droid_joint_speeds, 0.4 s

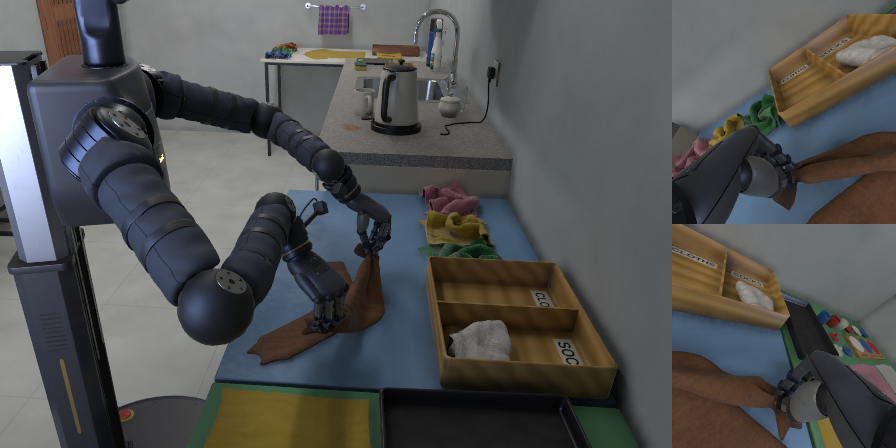R joints 48 57 -74 133 27 -107 121, 414 -268 76, 6 4 -100, 62 -79 0, 0, tips 14 39 125, 20 50 126, 4 51 125, -13 47 122, -28 49 110. L joints 70 19 -88 93 37 -69 73, 568 -23 76, -1 -7 -100, -99 17 0, 0, tips 15 -39 125, 23 -51 126, 4 -50 125, -12 -47 122, -27 -49 110. Torso joints 684. Base. Camera 231 -1079 670, 21 88 -43, 98 -22 2

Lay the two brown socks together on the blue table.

[-0.03, 0.01, -0.11, 0.19, -0.05, -0.12, 0.16, 1.00, 0.000, 0.000, 0.000, 0.000, 0.000, 0.000, 0.000, -0.004, -0.001, 0.000, 0.000, 0.000, 0.000, 0.000, 0.000, -0.05, 0.11, -0.01, 0.29, -0.09, -0.12, 0.13, 1.00, 0.000, 0.000, 0.000, 0.000, 0.000, 0.000, 0.000, 0.000, 0.000, 0.000, 0.000, 0.000, 0.000, 0.000, 0.000, 0.001, 0.000, 0.000, 0.000]
